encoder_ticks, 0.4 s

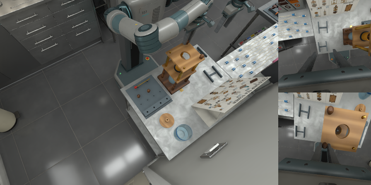R joints 117 9 -86 109 -63 89 -80, 423 67 1145, 1 0 -100, 0 -100 0, 24. L joints 120 57 -90 117 -64 104 -117, 472 310 1165, 0 0 -100, 0 -100 0, 73. Torso joints 684. Base. Camera 805 -566 1901, -31 23 -92, 56 83 2
3381,2149,1067,3283,1336,3056,1142,24,3409,2699,1023,3377,1319,3237,716,73,684,0,0,2048

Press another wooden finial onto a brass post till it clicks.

3379,2150,1068,3282,1340,3058,1140,40,3410,2698,1023,3375,1320,3238,716,73,683,0,0,2048
